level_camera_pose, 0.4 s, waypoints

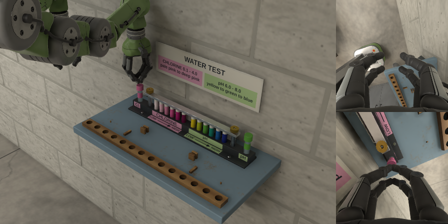R -100 660 1250, 0 100 0, -92 0 -40, 0, tips 19 -4 146, 18 5 146, -18 5 145, -18 -4 145. L -347 615 1274, 0 100 0, 88 0 48, 34, tips 19 25 147, 18 -25 147, -18 -25 147, -18 25 147. Base. Camera 770, 0 54 84, 100 -1 0
R475665562500600500408500460000t500500500i500500500m500500500r500500500 L413654569500600500588500548034t500500500i500500500m500500500r500500500 B500500500

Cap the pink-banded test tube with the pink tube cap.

R475661562500600500408500460000t500516488i500473481m500475481r500524481 Lt500501500
